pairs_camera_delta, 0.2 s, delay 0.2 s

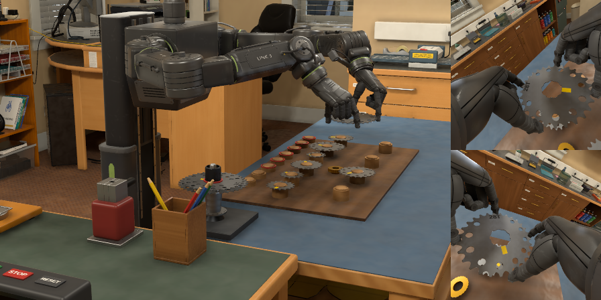R 288 -70 1731, 21 86 46, 74 17 -65, 48, tips 10 -2 105, 11 81 105, 5 37 57, -8 34 51, -18 34 46. L 352 -90 1790, -21 98 5, -67 -19 72, 49, tips 10 3 104, 11 -81 106, 5 -37 57, -8 -35 50, -18 -34 46. Base. Camera 557, -1 -97 -26

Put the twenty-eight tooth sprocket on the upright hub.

R: position x=-1 y=-1 z=+0 rotation rx=-0.1 ry=-0.1 rz=-0.1 grip=-15 thumb thumb_x=+2 thumb_y=+3 thumb_z=+1 index index_x=+2 index_y=-4 index_z=+1 middle middle_x=+0 middle_y=+0 middle_z=-1 ring ring_x=+0 ring_y=+0 ring_z=+1 little little_x=+1 little_y=+0 little_z=+0 | L: position x=-2 y=+0 z=+0 rotation rx=+0.1 ry=-0.2 rz=-0.1 grip=-15 thumb thumb_x=+3 thumb_y=-5 thumb_z=+1 index index_x=+1 index_y=+5 index_z=+1 middle middle_x=+0 middle_y=+0 middle_z=+1 ring ring_x=+0 ring_y=+0 ring_z=+0 little little_x=+0 little_y=+0 little_z=+0 | base forward=-27 left=-62 turn_left=-13.0
